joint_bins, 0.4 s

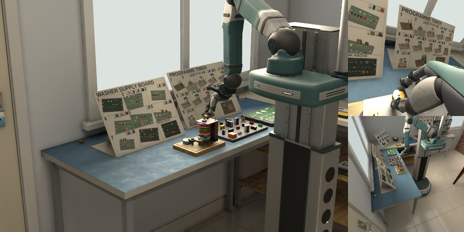R joints 102 58 125 -44 31, -8 -460 914, 28 -20 -94, -60 -80 0, 7, tips 22 31 126, 26 62 127, 7 43 74. Torso joints 827. Base. Camera 1511 1177 1625, -60 -74 -31, -78 63 -1

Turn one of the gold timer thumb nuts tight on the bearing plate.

128 123 125 142 105 29 121 109 133 132 144 133 128 128 128 128 128 128 128
